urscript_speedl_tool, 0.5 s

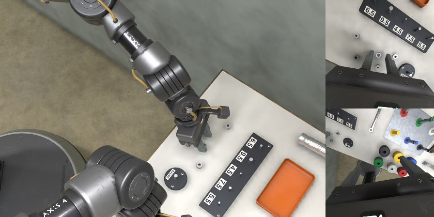R -54 1005 238, 0 100 0, 1 0 -100, 110. L 87 1219 524, 32 94 -12, -35 0 -94, 34. Camera 1262, -2 89 45, 100 2 0

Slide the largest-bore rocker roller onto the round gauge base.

speedl(in_tool([0.000, 0.000, 0.000, 0.00, 0.00, 0.00]), a=5) # right
rq_move(0) # right
speedl(in_tool([-0.015, -0.001, 0.045, 0.00, 0.00, 0.00]), a=5) # left
rq_move(176) # left
